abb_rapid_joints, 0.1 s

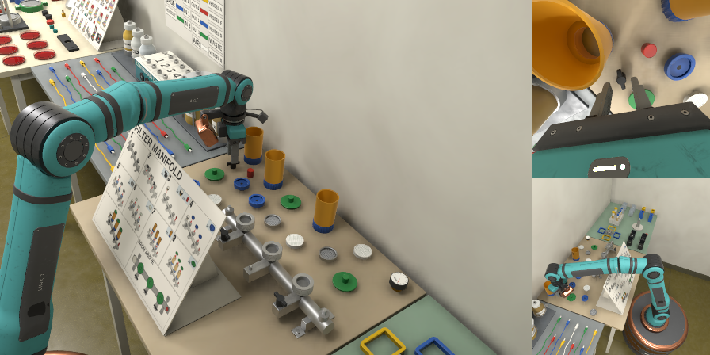R joints 26 18 87 0 75 -143, 757 -334 46, 0 0 -100, -89 -46 0, 34. Base. Camera -437 -614 901, 79 12 -61, 19 -98 5
MoveAbsJ [25.6,18.1,86.9,0.1,74.9,-143.1], vmax, fine, tool0;
g_MoveTo 34.0;
Set_base [0.0,0.0,0.0];

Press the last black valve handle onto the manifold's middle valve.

MoveAbsJ [25.7,18.3,87.6,0.1,74.1,-143.7], vmax, fine, tool0;
Set_base [0.0,-0.2,0.0];
